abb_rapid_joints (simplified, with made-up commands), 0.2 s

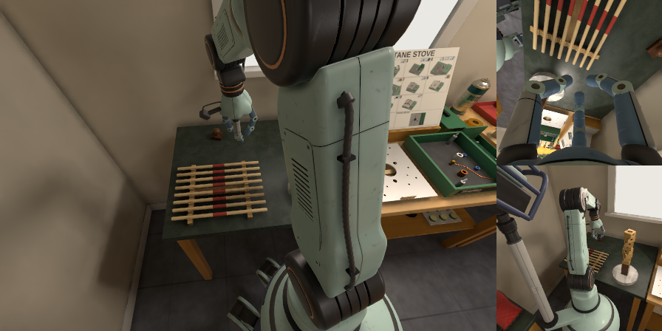R joints 30 8 106 -1 60 25, 344 -224 226, -9 -6 -99, 59 -81 0, 25, tips 0 -20 147, 18 10 146, -18 10 146. Torso joints 220. Base. Head -52 51. Camera 22 150 682, 39 -49 -78, -79 -62 0
MoveAbsJ [29.9,7.8,106.3,-0.9,60.1,24.7], v10, fine, tool0;
g_MoveTo 24.9;
Set_thumb [0.0,-20.4,146.7];
Set_index [17.8,10.2,146.5];
Set_middle [-17.5,10.5,146.5];
Set_torso [219.6];
Set_base [0.0,0.0,0.0];
Set_head [-51.9,51.1];

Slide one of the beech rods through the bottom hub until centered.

MoveAbsJ [25.2,13.4,104.7,-2.4,55.8,28.8], v300, fine, tool0;
g_MoveTo 25.5;
Set_thumb [0.0,-20.7,146.8];
Set_index [18.1,10.3,146.6];
Set_middle [-17.8,10.7,146.6];
Set_base [-0.1,0.0,0.0];
